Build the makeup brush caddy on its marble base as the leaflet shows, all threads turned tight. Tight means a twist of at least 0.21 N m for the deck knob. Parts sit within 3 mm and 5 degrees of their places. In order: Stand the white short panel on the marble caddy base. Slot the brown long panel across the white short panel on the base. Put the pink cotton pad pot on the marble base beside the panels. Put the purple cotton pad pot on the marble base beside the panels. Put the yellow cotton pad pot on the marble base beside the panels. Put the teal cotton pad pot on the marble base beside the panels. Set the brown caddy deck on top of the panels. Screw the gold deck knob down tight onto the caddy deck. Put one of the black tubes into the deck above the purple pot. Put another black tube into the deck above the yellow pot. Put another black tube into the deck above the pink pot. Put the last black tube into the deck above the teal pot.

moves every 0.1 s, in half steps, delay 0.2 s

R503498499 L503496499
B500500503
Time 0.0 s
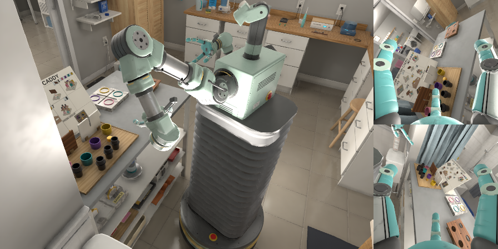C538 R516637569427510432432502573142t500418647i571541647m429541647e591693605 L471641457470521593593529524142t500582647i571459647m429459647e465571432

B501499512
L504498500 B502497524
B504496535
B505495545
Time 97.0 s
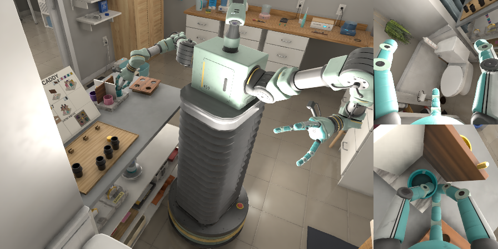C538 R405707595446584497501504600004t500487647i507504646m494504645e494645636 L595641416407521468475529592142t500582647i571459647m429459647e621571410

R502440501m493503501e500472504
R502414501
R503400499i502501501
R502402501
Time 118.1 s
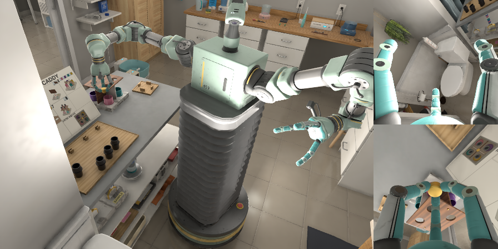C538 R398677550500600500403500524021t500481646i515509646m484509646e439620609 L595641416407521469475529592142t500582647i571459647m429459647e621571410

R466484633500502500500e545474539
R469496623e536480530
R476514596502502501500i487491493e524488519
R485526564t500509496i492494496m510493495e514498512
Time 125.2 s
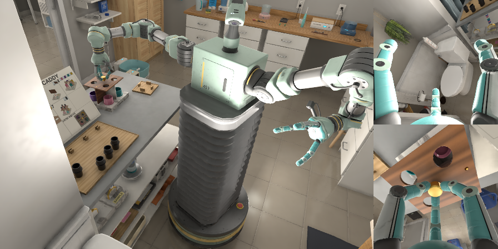C538 R389682582499600501401499485022t500480646i516509646m484509646e449624619 L595641416407521468475529592142t500582647i571459647m429459647e621571410

Rt500508497i493495497m507493497e496510498
R501498503500496500500t500503499i497498499m503497499
R501498503500492500500t500499500i501500500m500500499
R501498503500476500500t500498500i502501500m498501500
R502498501500456500500t500497499i502501499m497501499
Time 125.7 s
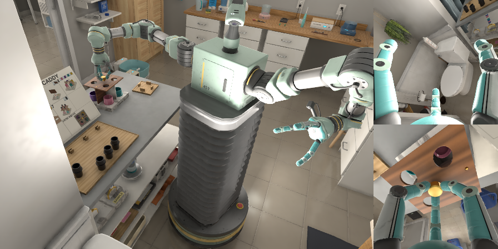C538 R389682582499600501401499484023t500480646i517509646m484509647e449625619 L595641416407521469475529592142t500582647i571459647m429459647e620571410

R504498502501420498500t500497500i502501500m497501500
R504498500499384497500t500498500i502501500
R504498500499360497500t500500501e496488498
R503498499499348497500t500501500m499501500
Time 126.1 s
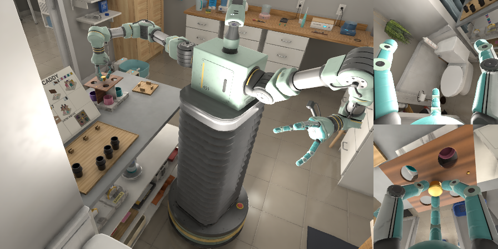C538 R389682582499600500414500449030t500476646i519511646m481510646e449624619 L595641416407521468475529592142t500582647i571459647m429459647e620571410

R503498499500344500500t500501500i501501500m498502500
R502498501500342500500t500499500i501501500e498494499
R502498501500340500500i501501500
R502496501500340500500
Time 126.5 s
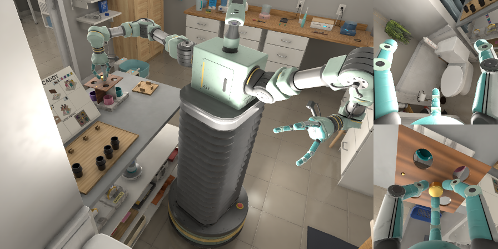C538 R389682582500600500470500405031t500477646i520512646m479511646e449622618 L595641416407521468475529592142t500582647i571459647m429459647e621571410

R502498501500340500500t500499500
R504496502500340500500
R504496502500342500500e502492501
R503496499500342500500
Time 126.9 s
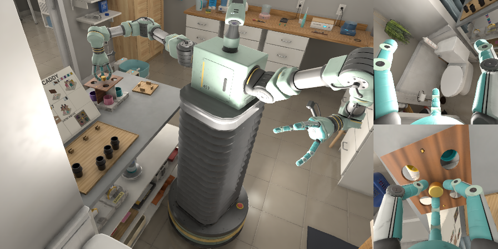C538 R389682582500600500555500416033t500475646i521512646m479512647e449620618 L595641416407521468475529592142t500582647i571459647m429459647e621571410

R503498499500342500500
R502498501500340500500
R502498501498340499500
R502496501498340499500e499490497
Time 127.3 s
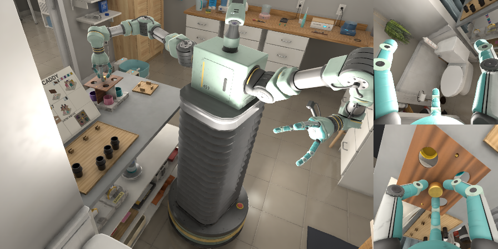C538 R389682582500600501600500499034t500475646i521512646m479512647e449618618 L595641416407521468475529592142t500582647i571459647m429459647e621571410

R502496501498340499500
R502496501499340502500
R504496502499342502500e500492500
R504496502500342500500
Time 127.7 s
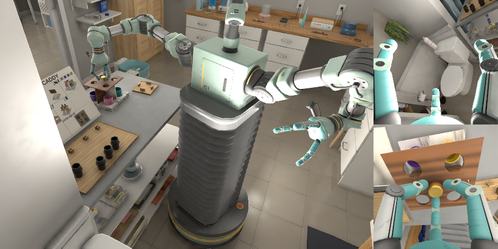C538 R389682582501600500573499569034t500475646i521512646m479512647e449616618 L595641416407521468475529592142t500582647i571459647m429459647e620571410

R502498501500342500500
R502498501500340500500
R502498501500340500500e499492497
R502496501498340499500
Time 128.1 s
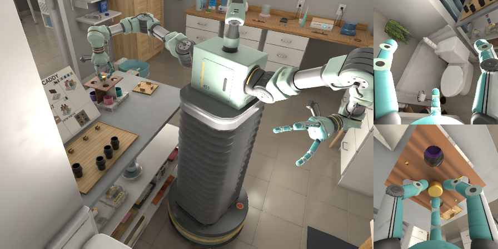C538 R389682582500600500494500600034t500475646i521512646m479512647e449614617 L595641416407521468475529592142t500582647i571459647m429459647e621571410

R503498499498342499500
R502496501500346500500
R502498501500384500500
R502496501500432500500e498500499
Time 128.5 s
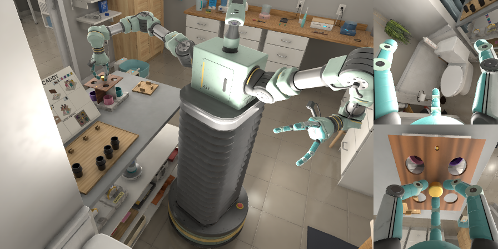C538 R389682582500600500414500551034t500475646i521512646m479512647e449613617 L595641416407521468475529592142t500582647i571459647m429459647e621571410

hold
R503498499
hold
hold
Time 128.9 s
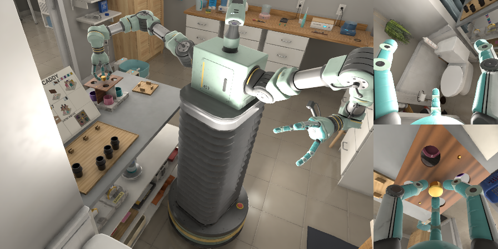C538 R389682582500600500403500523034t500475646i521512646m479512647e449612617 L595641416407521468475529592142t500582647i571459647m429459647e621571410

R502496501500506500500t500505500i496498500m504498500
R502496501500514500500
R502496501500532500500t500505500i496498500m504498500
R502498501500552500500t500505500i496497500m504498500
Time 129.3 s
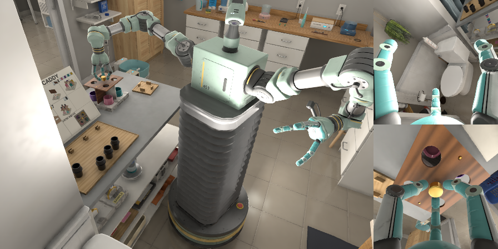C538 R389682582500600500403500524030t500477646i520512647m480511647e449613617 L595641416407521468475529592142t500582647i571459647m429459647e621571410

R504498502500582500500t500500501i500499500m504497500
R504498502500610500500t500502499i497499499m503498499
R504498502500630500500t500507496i490496495m508494495e501512503
R502498501502638501500t500511495i486494494m510493494
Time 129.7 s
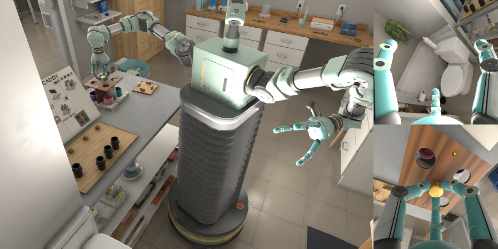C538 R389682582501600500415500553025t500480647i518510647m483510647e449613617 L595641416407521468475529592142t500582647i571459647m429459647e621571410

R502498501502642501500t500509496
R502496501502642501500
R502496501501642503500i488495494e499514502
R502496501499644502500t500509496
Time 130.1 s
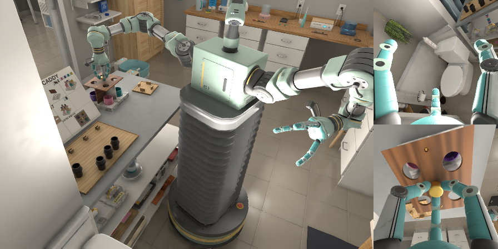C538 R389682582501600500484500599022t500481646i517509646m484509646e449614617 L595641416407521468475529592142t500582647i571459647m429459647e621571410

R502498501499644502500
R504498502500644500500
R504496502500642500500e499514502
R504496502500642500500
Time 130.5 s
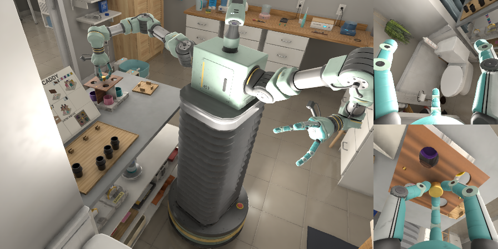C538 R389682582500600500550500586022t500481646i517509646m484509646e449616618 L595641416407521468475529592142t500582647i571459647m429459647e621571410

R502498501500642500500
R502498501500644500500
R502498501500644500500
R502498501500644500500e496512498
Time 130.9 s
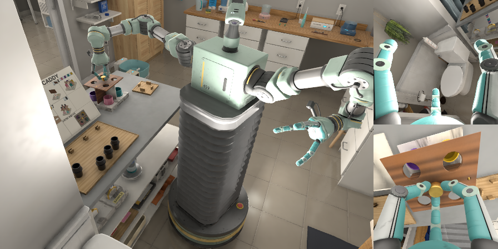C538 R389682582500600500597500526022t500481646i517509646m484509646e449618618 L595641416407521468475529592142t500582647i571459647m429459647e621571410

R502498501500642500500
R504498502500642500500
R504496502501642498500e496512498
R504496502501644498500
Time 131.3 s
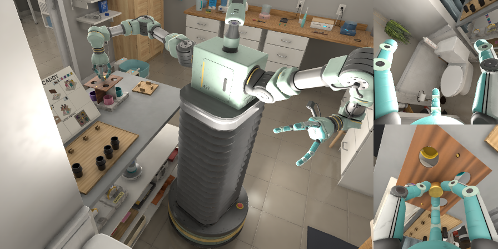C538 R389682582500600500586500450022t500481646i516510646m484509646e449620618 L595641416407521468475529592142t500582647i571459647m429459647e621571410

R502498501500644500500
R502498501502644501500e497516501
R503498499502642501500
R502498501500642500500
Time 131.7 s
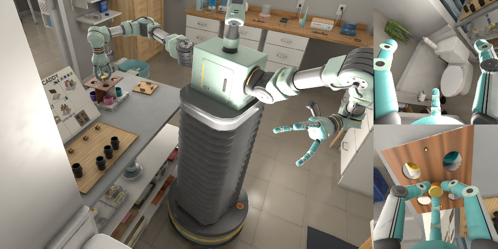C538 R389682582500600500525500403022t500481646i516510646m484510646e449621618 L595641416407521468475529592142t500582647i571459647m429459647e620571410

R502498501500642500500
R502498501500644500500
R502498501500644500500e499514502
R504498500500636500500
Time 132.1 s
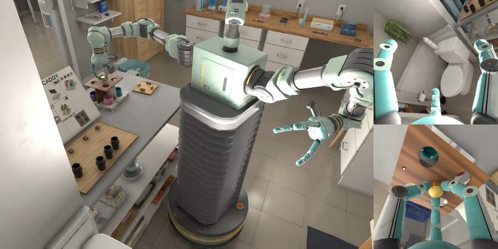C538 R389682582500600500450500414022t500481646i517510646m484510646e449623618 L595641416407521469475529592142t500582647i571459647m429459647e621571410

R504496502500600500500
R502496501
hold
hold
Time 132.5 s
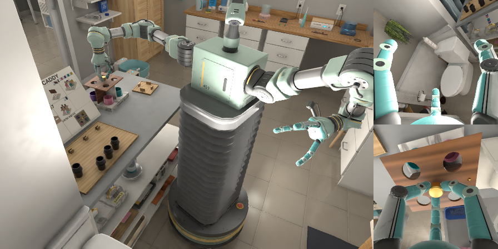C538 R389682582500600500407500464022t500481646i517510646m484510646e449625618 L595641416407521468475529592142t500582647i571459647m429459647e621571410

hold
hold
R503498499500496500500t500504499i494497498m505496498
R503498499500490500500t500501500i499500500m501500500
R504498500500474500500t500499500i501501500m499501500
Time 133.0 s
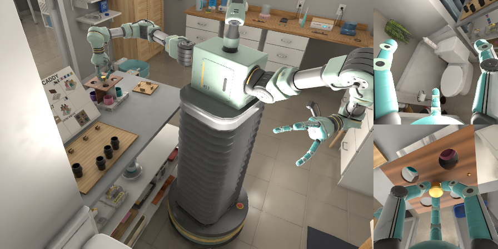C538 R389682582500600500405500470022t500481646i517510646m484510646e449625618 L595641416407521468475529592142t500582647i571459647m429459647e621571410

R504498502500454500500t500498500i502501500m498502500
R502498501500418500500t500496500i503502500m497502500
R502496501499384502500i503501500e500492500
R502496501499362502500m498501500
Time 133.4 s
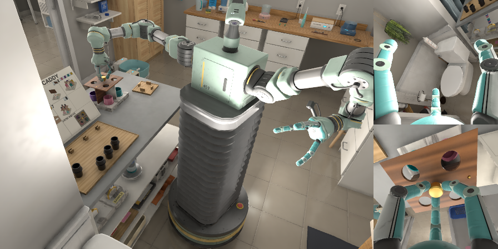C538 R389682582500600500411501454027t500479647i518511647m482511647e449624618 L595641416407521468475529592142t500582647i571459647m429459647e621571410

R503496499499350502500t500499500
R503496499500348500500t500499500m499501500e500494500
R503496499500346500500i501500500
R503496499500346500500t500499500
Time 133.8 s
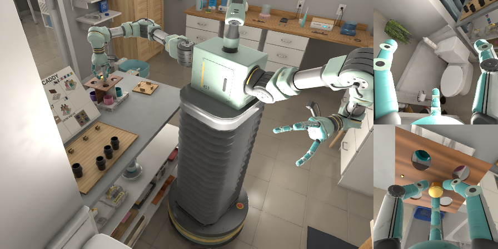C538 R389682582500600500475500403032t500476647i521512647m479512647e449622619 L595641416407521468475529592142t500582647i571459647m429459647e621571410

R502496501500344500500
R502498501500344500500
R502496501500344500500e500492500
R502498501500346500500
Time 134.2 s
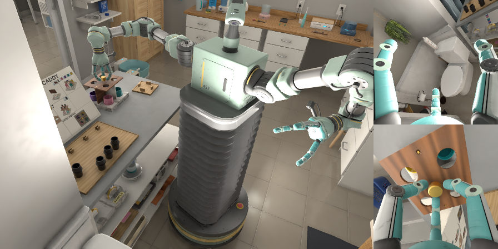C538 R389682582500600500547500412034t500475647i522512647m479513647e449620618 L595641416407521468475529592142t500582647i571459647m429459647e621571410

R502496501499346502500
R502498501500346500500
R502496501499346502500
R504498500500346500500e499490497
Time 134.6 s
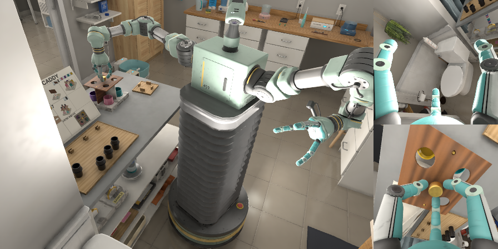C538 R389682582500600500599500488034t500475647i522512647m479513647e449619618 L595641416407521469475529592142t500582647i571459647m429459647e621571409

R504496502499344502500
R504498502500344500500
R502496501500344500500e499490497
R502496501500346500500
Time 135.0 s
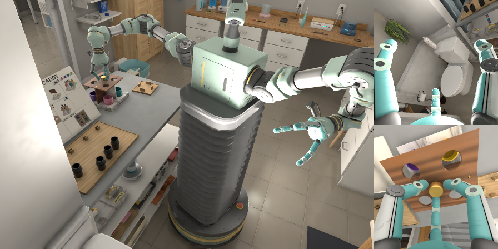C538 R389682582500600500581500558034t500475647i522512647m479513647e449617618 L595641416407521468475529592142t500582647i571459647m429459647e621571410

R502496501500346500500
R502496501499346502500e500494500
R502498501499346502500
R503498499500344500500
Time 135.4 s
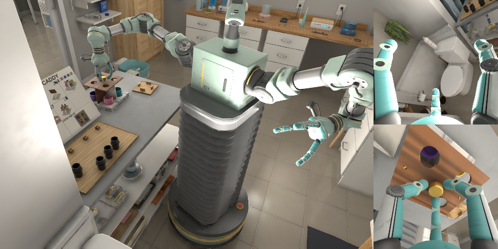C538 R389682582500600500499500600034t500475647i522512647m479513647e449615618 L595641416407521468475529592142t500582647i571459647m429459647e620571410

R504498502500344500500
R502498501500344500500e497492496
R502496501500354500500
R503498499500394500500
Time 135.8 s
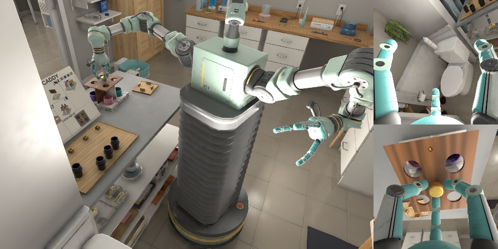C538 R389682582500600500431500572034t500475647i522512647m479513647e449613617 L595641416407521468475529592142t500582647i571459647m429459647e621571410

R502496501500438500500
hold
R502496501
hold
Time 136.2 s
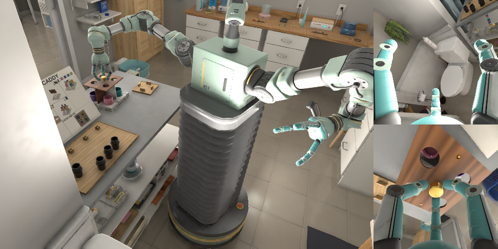C538 R389682582500600500403500525034t500475647i522512647m479513647e449612617 L595641416407521468475529592142t500582647i571459647m429459647e621571410

hold
R502498501500506500500t500505500i495498500m505497500
R502498501500514500500
R502498501500532500500t500505500i495498500
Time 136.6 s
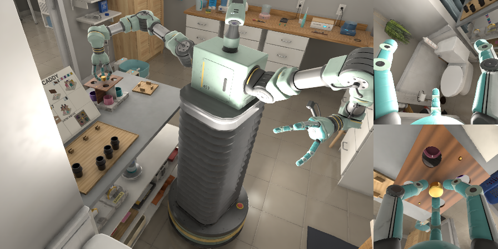C538 R389682582500600500403500524029t500477647i520511647m481512647e449612617 L595641416407521468475529592142t500582647i571459647m429459647e621571410

R503498499500552500500t500505500i495497500m505497500
R503498499500584500500t500502499i497498499m503498499e503512504
R502498501500612500500t500507497i491495495m509494495
R502498501500630500500t500511494i485492491m515490491
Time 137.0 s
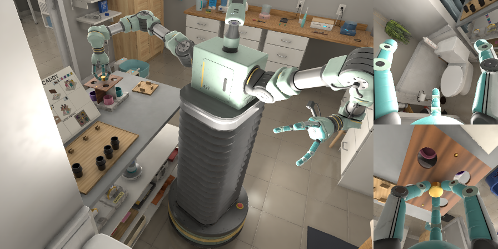C538 R389682582500600500415500553024t500480647i517509647m483511648e449613617 L595641416407521468475529592142t500582647i571459647m429459647e621571410

R502498501500638500500t500513494i483492491m517489490
R502496501500642500500
R504496500500642500500i484493492m516489491e501512503
R504496500500642500500
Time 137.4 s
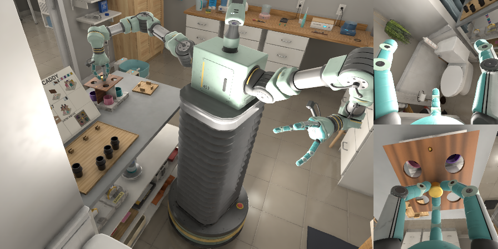C538 R389682582500600500465500594021t500481646i517508646m484510647e449614617 L595641416407521468475529592142t500582647i571459647m429459647e621571410

R504496500500642500500i484494492
R502496501500644500500
R502496501500644500500e499516502
R502496501502644501500
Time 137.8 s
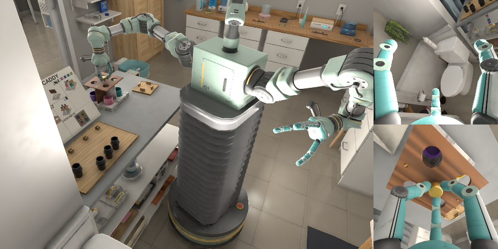C538 R389682582500600500541500591021t500482646i516509646m484510647e449616618 L595641416407521468475529592142t500582647i571459647m429459647e621571410

R503496499502642501500i483494492m515488491
R503496499500642500500
R504498500500642500500
R504498502500644500500e501512503
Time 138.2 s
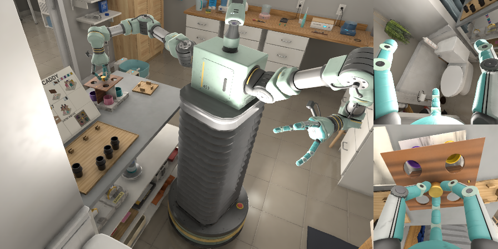C538 R389682582500600500594500535021t500481646i516509646m484510647e449618618 L595641416407521468475529592142t500582647i571459647m429459647e621571410

R502496501500644500500
R503496499500644500500
R503498499500642500500
R503498499500642500500e496514498
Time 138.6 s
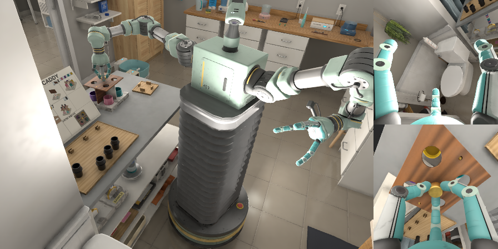C538 R389683582500600500586500449021t500481646i516509646m484510647e449619618 L595641416407521469475529592142t500582647i571459647m429459647e621571409

R502498501500642500500
R502498501500644500500
R502496501500644500500
R502498501500644500500e497516501
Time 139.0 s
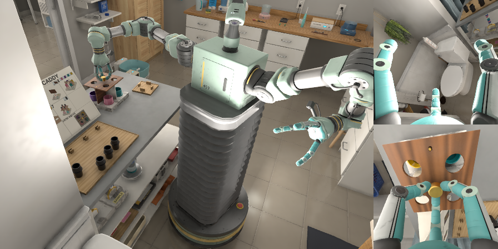C538 R389683582500600500535500406021t500481646i516509646m484510647e449621618 L595641416407521468475529592142t500582647i571459647m429459647e621571410

R502498501500642500500
R503498499500642500500
R502498501500642500500
R504498502500644500500
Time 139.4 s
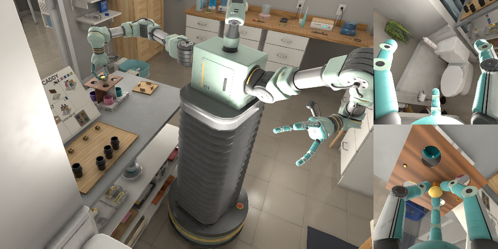C538 R389683582500600500458500409021t500481646i516509646m484510647e449623618 L595641416407521468475529592142t500582647i571459647m429459647e621571410

R504498502500636500500
R504498502500600500500
hold
hold
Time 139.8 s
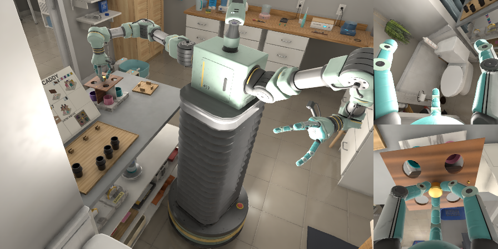C538 R389683582500600500407500464021t500481646i516509646m484510647e449624618 L595641416407521468475529592142t500582647i571459647m429459647e621571409

Ri483495492
hold
hold
R502498501500498500500t500506498i492497497m508494496
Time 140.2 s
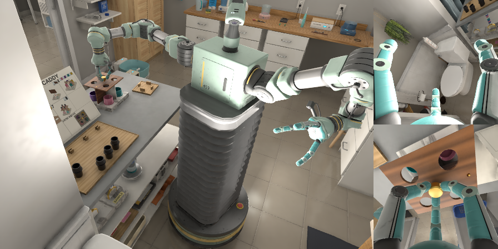C538 R389683582500600500405500469021t500482646i516510646m484510647e449624618 L595641416407521468475529592142t500582647i571459647m429459647e621571410

R502498501500490500500t500499500i500499500m501500500
R502498501500474500500t500498500i501500500m499501500e499508502
R502498501499452502500t500497500i502501500m498501500
R502498501499416502500t500497500i503501500m497502500
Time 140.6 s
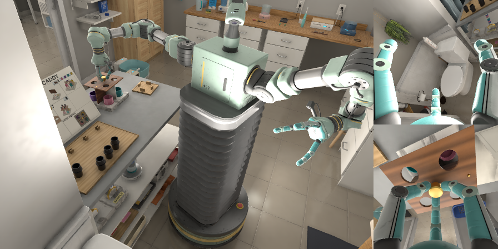C538 R389683582500600500406500465025t500480647i517510647m482510647e449624618 L595641416407521468475529592142t500582647i571459647m429459647e621571410

R502496501500382500500t500497500i503501500
R502496501500356500500
R502496501500344500500i502501500m498501500
R502496501500340500500t500499500e500492500
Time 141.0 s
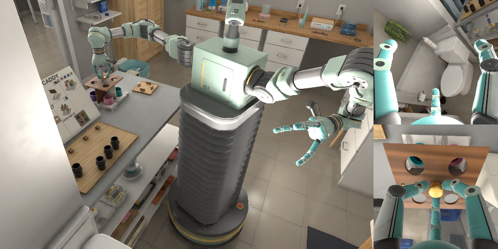C538 R389683582500600500448500415031t500476646i520512647m479512647e449623619 L595641416407521468475529592142t500582647i571459647m429459647e621571410

R502496501500340500500t500499500
R502496501500340500500
R502496501500340500500
R502498501499338502500
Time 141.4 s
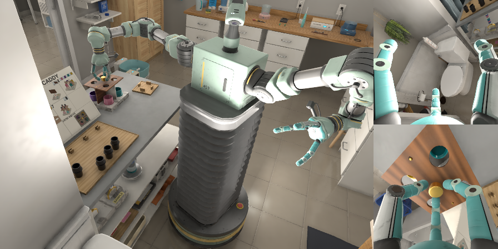C538 R389682582500600500522500402034t500475646i521512647m478513647e449621618 L595641416407521468475529592142t500582647i571459647m429459647e621571410

R502498501499338502500e502492501
R502496501499338502500
R502496501500340500500
R502496501502340501500
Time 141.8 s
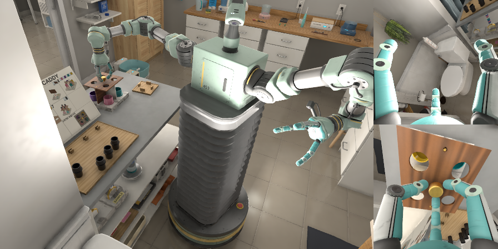C538 R389682582500600499590500456034t500475646i521512647m478513647e449620618 L595641416407521468475529592142t500582647i571459647m429459647e621571410

R502498501501340503500e497488496
R503498499499338502500
R504498500500338500500
R502496501500338500500e500494500
